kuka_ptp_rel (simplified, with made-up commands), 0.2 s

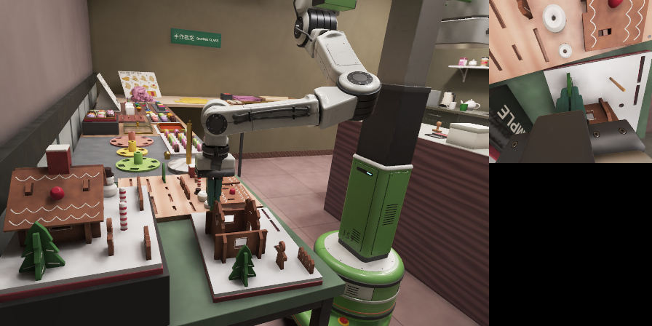R joints -83 63 103 95 -62 -80 77, 705 192 59, 0 0 -100, -100 8 0, 7. Torso joints 596. Base. Camera 927 888 404, -38 -87 -31, -92 38 7

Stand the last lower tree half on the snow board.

PTP_REL {A1 -0.07, A2 0.28, A3 0.30, A4 1.06, A5 0.89, A6 0.01, A7 -0.62}
GRIP(7.8)
